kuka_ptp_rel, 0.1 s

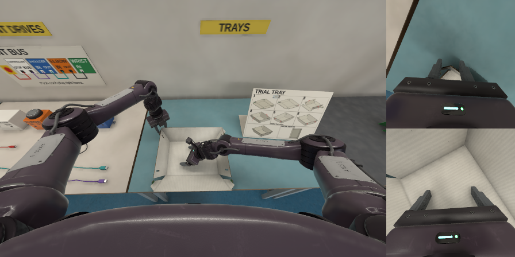R joints 57 33 -100 96 -25 -19 -115, 432 39 18, 24 55 -80, 92 -40 0, 100. L joints 72 25 -84 56 -78 -13 -26, 579 190 77, 0 0 -100, 58 -82 0, 42. Torso joints 824. Base. Head 0 54. Camera 125 0 705, 59 0 -81, 0 -100 0

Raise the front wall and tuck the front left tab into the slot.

R: GRIP(100.4)
L: PTP_REL {A1 0.54, A2 -0.17, A3 -1.03, A4 -0.03, A5 0.15, A6 0.79, A7 0.79}
L: GRIP(42.1)
SET_base({forward 0.1, left -0.1, turn_left -0.04})
